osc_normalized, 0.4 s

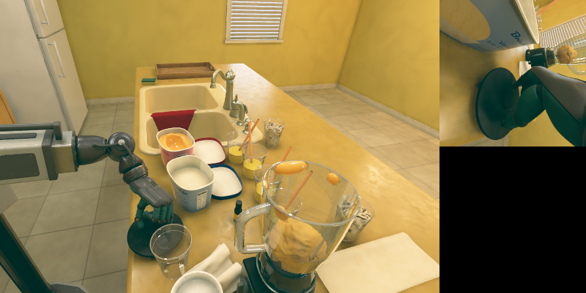R 472 360 948, 15 -45 -88, 95 31 0, 36, tips 13 8 122, 16 83 123, 6 36 86, -9 31 78, -18 32 70. Camera 818 62 1480, -40 74 -54, 87 49 3

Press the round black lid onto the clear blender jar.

[-0.001, 0.000, -0.007, 0.000, 0.000, 0.000, 0.62, -0.001, 0.021, 0.001, 0.001, -0.061, 0.001, 0.000, 0.000, 0.000, 0.000, 0.000, 0.000, 0.000, 0.000, 0.000]
